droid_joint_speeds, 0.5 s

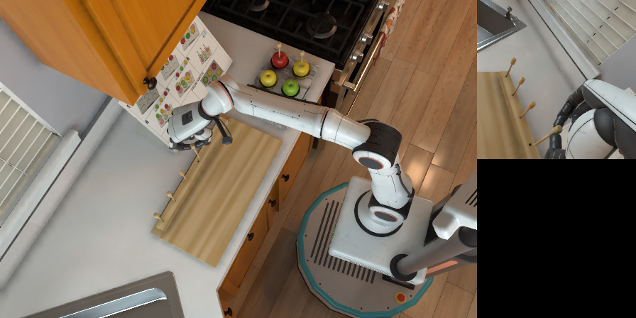R joints 3 13 83 7 64 -58, 696 60 160, 0 1 -100, 87 49 1, 0, tips 24 50 154, 26 79 157, 9 62 91, -14 58 82, -31 59 73. Torso joints 408. Base. Camera 274 475 1460, 19 -30 -93, -93 -35 -8

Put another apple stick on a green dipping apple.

[0.38, -0.22, 0.20, 0.10, 0.23, -0.47, 1.00, 0.000, 0.000, 0.000, 0.000, 0.000, 0.000, 0.000, 0.005, -0.005, -0.001, 0.005, -0.005, -0.001, 0.001, -0.002, 0.000, 0.000, 0.000, 0.000]
